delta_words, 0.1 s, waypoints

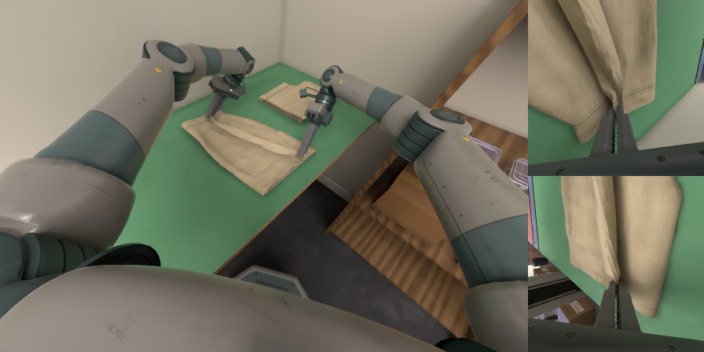R 140 496 455, -36 73 -59, 53 67 51, 4. L -240 495 681, -63 76 -17, -58 -60 -55, 5. Base. Head 14 54. Camera 520, 0 82 58, 100 0 0

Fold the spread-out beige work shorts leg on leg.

R left 4 up 6 near 5 tipaway 0 open 20 L left 5 up 4 near 4 tipaway 0 open 19 B500500500 E502499
